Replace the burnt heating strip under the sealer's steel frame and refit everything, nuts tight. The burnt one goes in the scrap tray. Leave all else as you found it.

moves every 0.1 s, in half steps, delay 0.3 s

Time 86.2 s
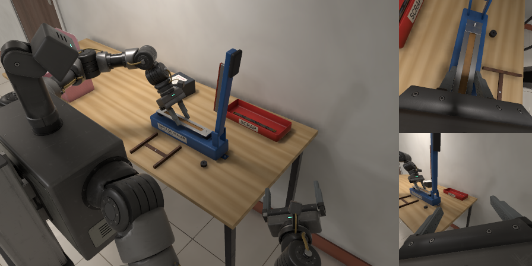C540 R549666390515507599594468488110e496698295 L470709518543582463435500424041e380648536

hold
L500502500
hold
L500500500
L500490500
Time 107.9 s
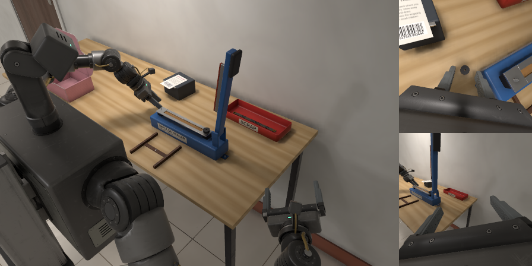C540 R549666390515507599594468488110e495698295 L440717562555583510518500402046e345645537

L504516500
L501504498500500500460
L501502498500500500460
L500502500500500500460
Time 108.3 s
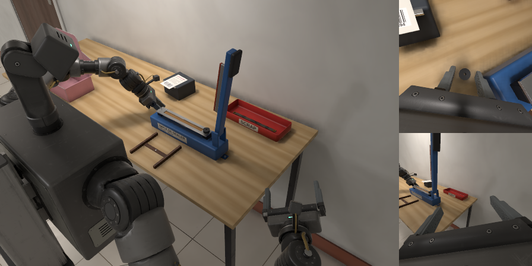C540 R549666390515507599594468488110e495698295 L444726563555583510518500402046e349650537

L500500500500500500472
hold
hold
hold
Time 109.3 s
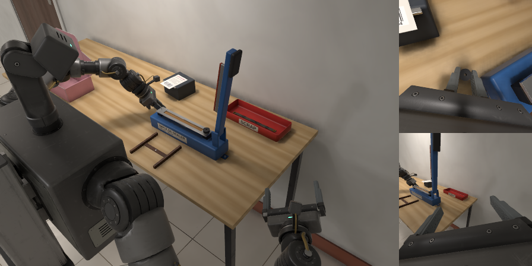C540 R549666390515507599594468488110e495698295 L444726562555583510518500402025e349650537

L531404456500454500500e528448507
L513410423500446500500e529450505
L492430404500448500500e534456505
L476460407502458501500
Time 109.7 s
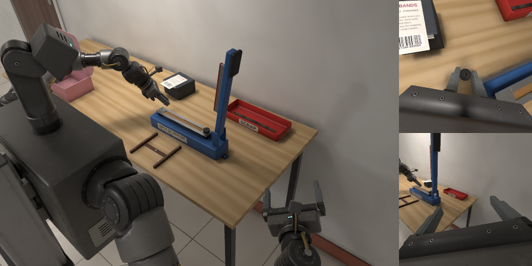C540 R549666390515507599594468488110e495698295 L449715563554583516530500404025e353644538

L469492424499470502500
L476516452499484502500
L488522480
hold
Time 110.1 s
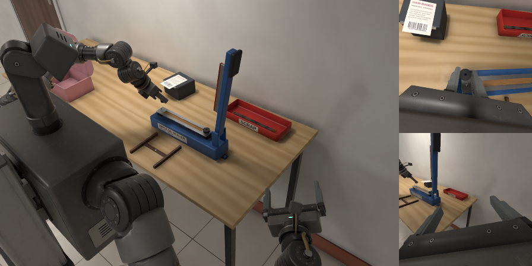C540 R549666390515507599594468488110e496698295 L449700547546582533559500419025e358636538

L498508499
hold
hold
hold
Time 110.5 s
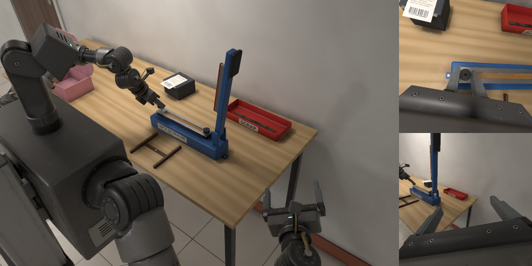C540 R549666390515507599594468488110e495698295 L446703541543583536564500423025e360637539

hold
L502502501
L502506501
L500510500
L500512500
L500510500
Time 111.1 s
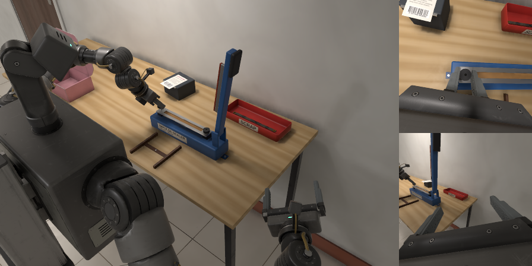C540 R549666390515507599594468488110e495698295 L446703541543583536564500423025e360637539

hold
hold
L499502502500498500510
L499502502500498500504
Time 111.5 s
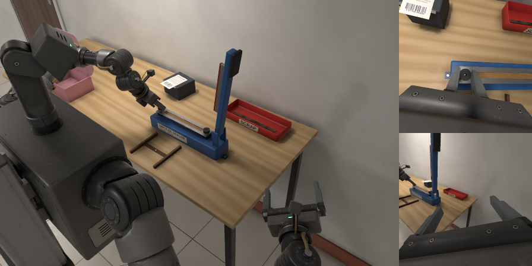C540 R549666390515507599594468488110e495698295 L446705540543583536564500423025e360638539

hold
hold
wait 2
L503498499
L514498499
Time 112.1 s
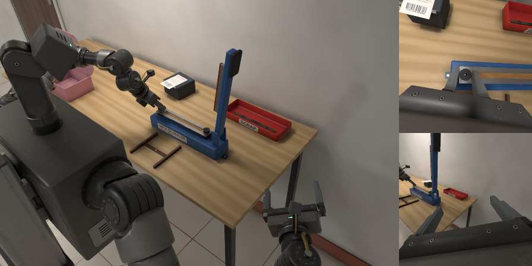C540 R549666390515507599594468488110e495698295 L446705541543583536564500424029e360638539

L523500504
L515500518
L500500521
L470500497
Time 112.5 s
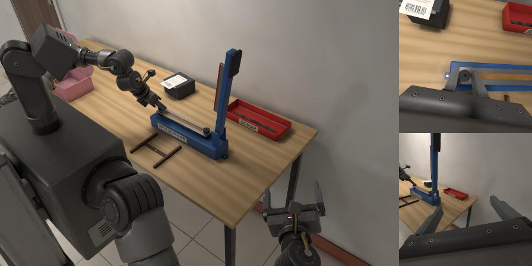C540 R549666390515507599594468488110e495698295 L447706541543583536565500424030e361638538

L451500468
L463500459
L498500471
L539500503
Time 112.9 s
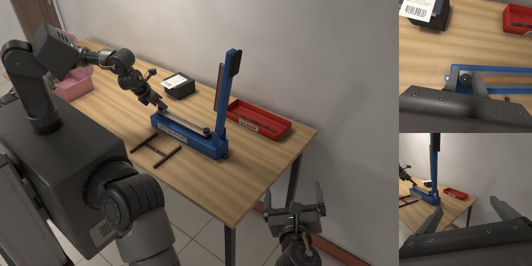C540 R550667390515507599594468488110e495698295 L446706541543583536565499424030e361639539

L555502533
L539500542
L500500530
R500500496 L461498497e456494501
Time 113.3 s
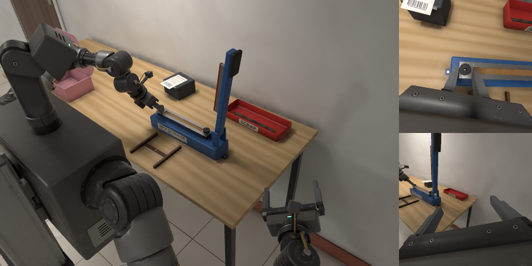C540 R549666390515507599594468488110e495698295 L444706538542583537565500424031e361638538

R497498498 L445498467
R497498501 L461500455
R496496503 L501500466
R500498504 L540500502
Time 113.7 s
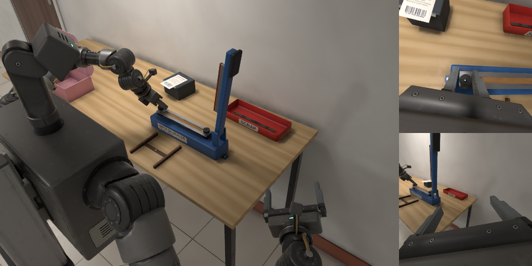C540 R550667390515507599594468488110e495698295 L446706542543583536565499424031e360639539

L555500533
R504504500 L539500545
R503502495 L500500532
L460500498
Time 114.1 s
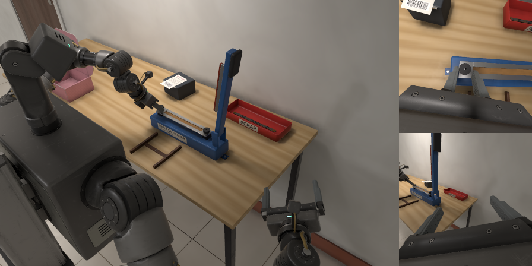C540 R549666391515507599594468488110e496698295 L445706539542583537566500425031e361638538

L443500466
R496498503 L460502453
L498502467
R500500504 L540500502e545490502
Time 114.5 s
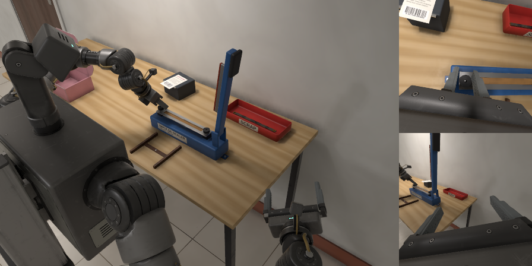C540 R550667390515507599594468488110e495698295 L447706542543583536565499424031e360639539

L557500534
R503502499 L539500545
L500498532
R500500496 L460498498
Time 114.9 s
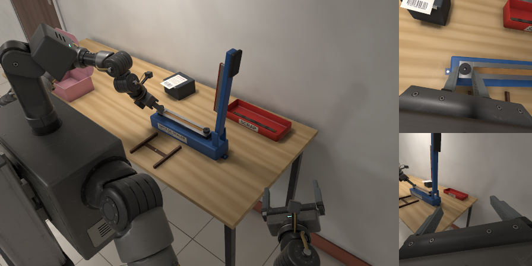C540 R549666391515507599594468488110e496698295 L445706539542583537566500425031e361638538

L446498465
R496498500 L459502454
L501502466
R500500504 L540502502
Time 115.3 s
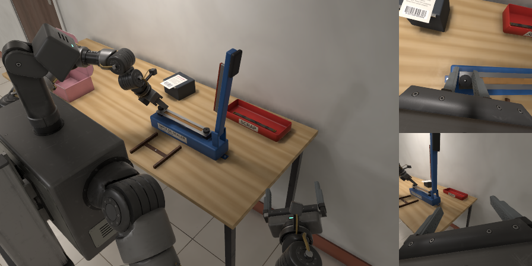C540 R550667390515507599594468488110e495698295 L448706543543583536565499424031e360639539

L557500534
R505502498 L539498545
L500498532
R498500495 L460498498
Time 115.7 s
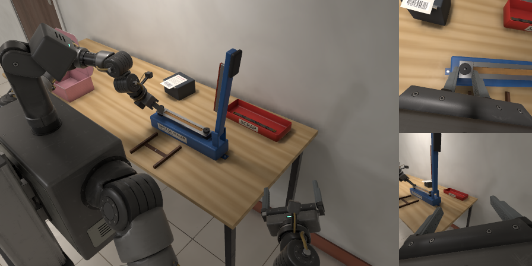C540 R549666391515507599594468488110e496698295 L445706539542583537566500425031e361638538

L446498465
R495496502 L460502453e490488501
L499502465
R500500504 L540502502
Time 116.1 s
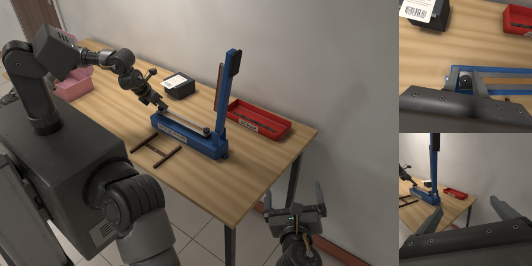C540 R550667390515507599594468488110e495698295 L447706542543583536565499424031e360639539

L557500534
R505502498 L539498545
L500498532
R500500496 L460498498
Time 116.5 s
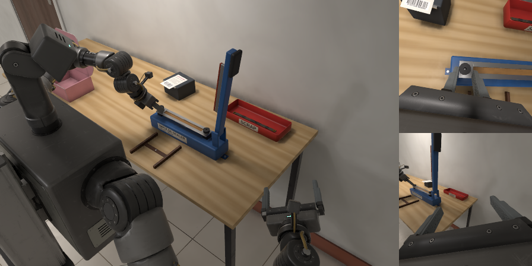C540 R549666391515507599594468488110e496698295 L445706539542583537566500425031e361638538

L444500465
R496498500 L460504453
L499502465
R500500504 L542502503
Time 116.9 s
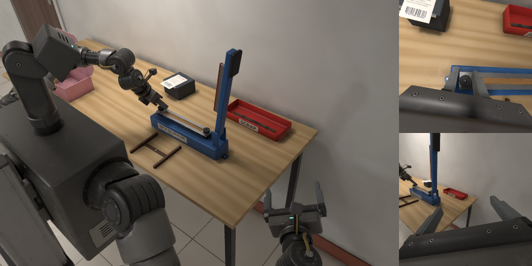C540 R550667390515507599594468488110e496698295 L447706542543583536565499424031e360639539

L557500534
R504502500 L538498544
R502500497 L503498531
R500500496 L463500500e453498502
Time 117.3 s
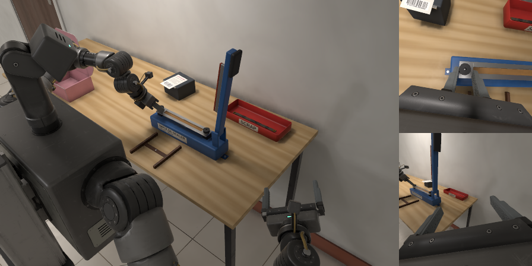C540 R549666391515507599594468488110e496698295 L445706539542583537566500425031e361639538

L445500467e456494501
R497498501 L458504452e489490499
L492500461
R498498503 L538498498
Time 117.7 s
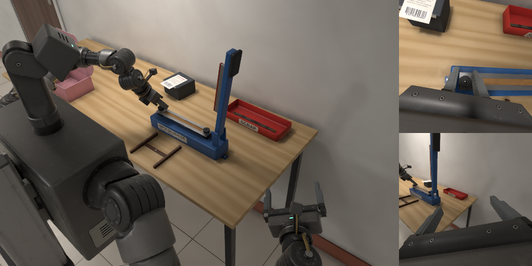C540 R550667390515507599594468488110e495698295 L447706542544582536565499424031e361639539

L556500531
R503502499 L539500542
R505502496 L504500534
R502502497 L465500501
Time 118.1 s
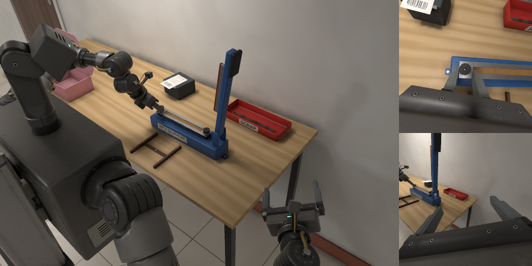C540 R549666390515507599594468488110e496698295 L444706538542583537566500424031e361638538

L447500468
R495496502 L458502452
L494500462
R498498503 L538500498
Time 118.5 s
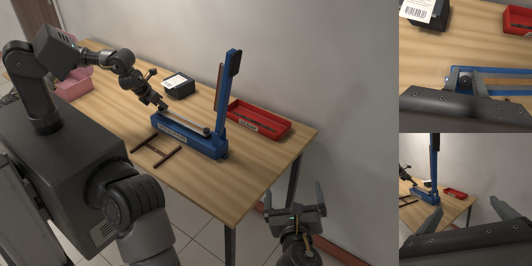C540 R550667390515507599594468488110e495698295 L447706542544582536565499424030e360639539

L557502534
R505504498 L543498547
L508500539
L465502501e456496501
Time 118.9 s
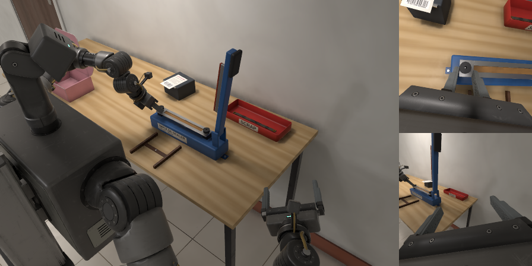C540 R548666391515507599594467488110e496698295 L444706538542583537566500425031e361639538

L445500467501502498500
R496496500 L457502449
R495496502 L492498461
L537498500
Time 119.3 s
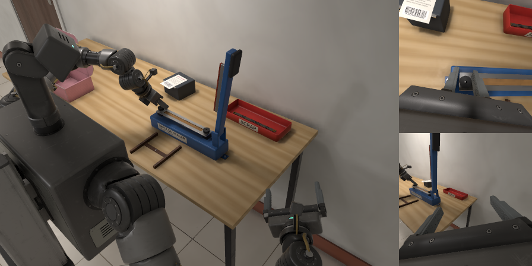C540 R550667390515507599594468488110e495698295 L448706544543583536565499424031e361639539

L557502534
R505504498 L543500547
L506500535
R502500497 L463498500
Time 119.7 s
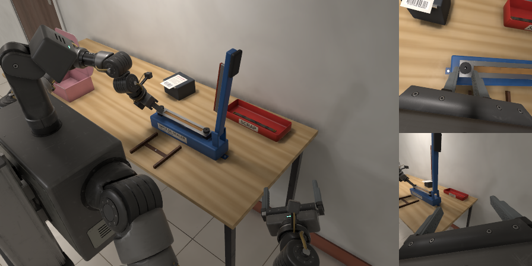C540 R548666390515507599594467488110e496698295 L443706538542583537565500424030e361638538

L441498470
R496496500 L442502468
R493496501 L459500484
R495496504 L475500500
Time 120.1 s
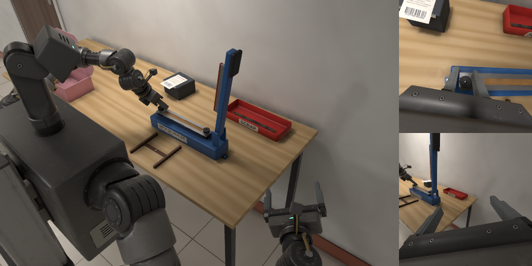C540 R550667390515507599594468488110e496698295 L448706544544582536565500424031e361639539

R497498505 L483500506
hold
R499500502 L503506499
L519506483
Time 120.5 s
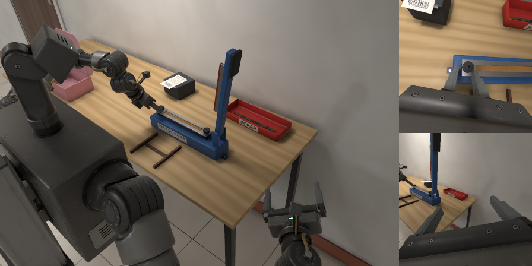C540 R549667390515507599594468488110e496698295 L442706538544582536564499423031e356639538

L530506487
L536502506
R502500497 L530500521
R502500497 L519498520499502497469
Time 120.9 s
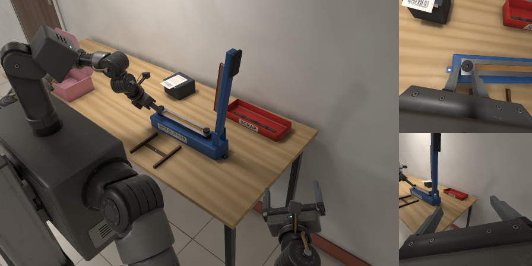C540 R549666391515507599594468488110e496698295 L443706537543583536564500423029e357639538

L509500512
R501502498
L503500499
R502502501
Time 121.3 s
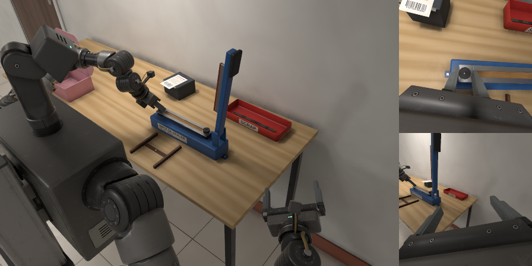C540 R549666390515507599594468488110e496698295 L446706540542583537565500424030e362639538

R503500504 L503500499500510500500e487496499
R501500503 L503500499500526500500
L504500497500538500500
L504500497501544498500
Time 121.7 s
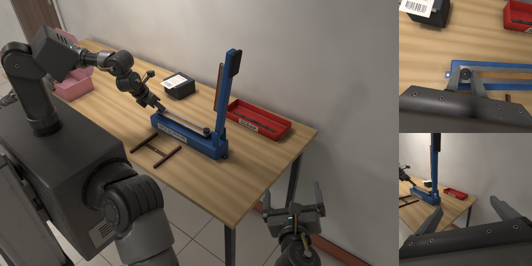C540 R549666390515507599594468488110e496698295 L446706540543583536565500424025e361640539

L502500497501544498500
L502500497498546499500
L502500497500546500500
L502500497500546500500
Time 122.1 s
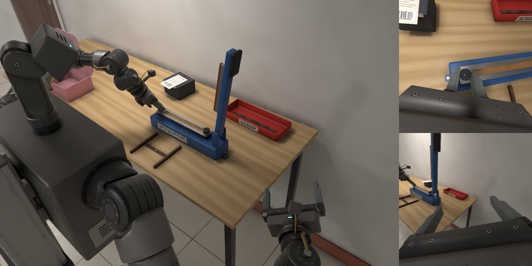C540 R549666390515507599594468488110e496698295 L446706540550583526546500411025e354640538

L502500497500546500500
L500500496500546500500
L500500496500536500500
hold
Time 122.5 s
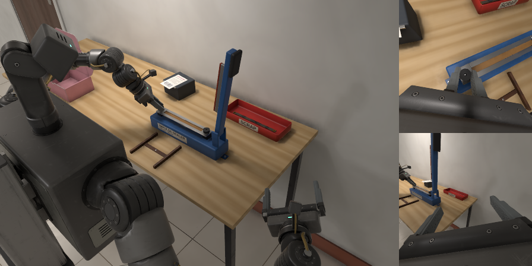C540 R549666390515507599594468488110e496698295 L446706540555583513523500403025e348642537

L501500498
L501500498500504500500
hold
hold
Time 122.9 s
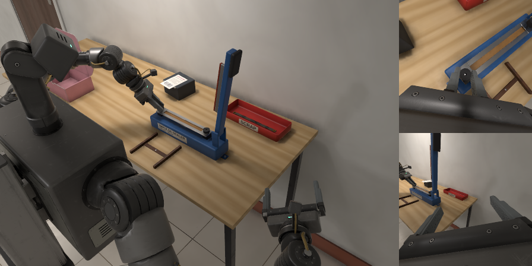C540 R549666390515507599594468488110e496698295 L446706540556583501502500400025e346642537

L501500498500504500515
hold
L500500500500502500500
hold
L499496502
L500482500
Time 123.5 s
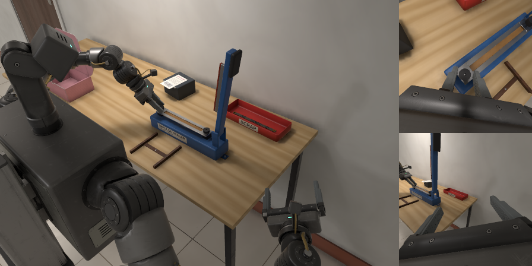C540 R549666390515507599594468488110e496698295 L446706539556583500501500400036e346642537

L498466499500500500520
L490448497
Re498500499 L476436494e479460497
L456420485
